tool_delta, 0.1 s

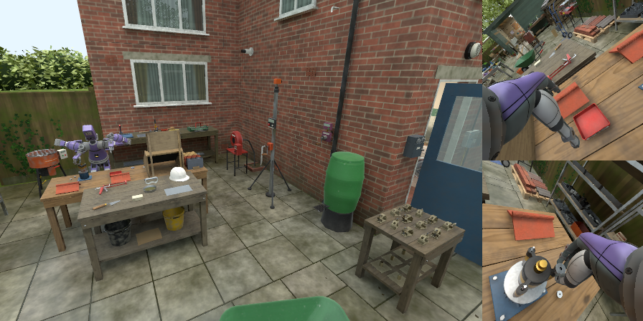R -2152 1121 2920, -1 100 1, -41 0 -91, 18, tips 14 30 124, 24 64 126, 6 62 124, -10 40 59. L -1780 999 3089, 0 100 0, -41 0 91, 72, tips 15 12 123, 15 -106 124, 6 -44 74, -10 -40 66. Base. Camera 2097, 0 34 94, 100 -1 0

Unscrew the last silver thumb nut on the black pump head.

R501500500500501447485t503514496i498491497m500495498r500501498 L500500500500500500500t500500500i500500500m500500500r500500500 B500500500
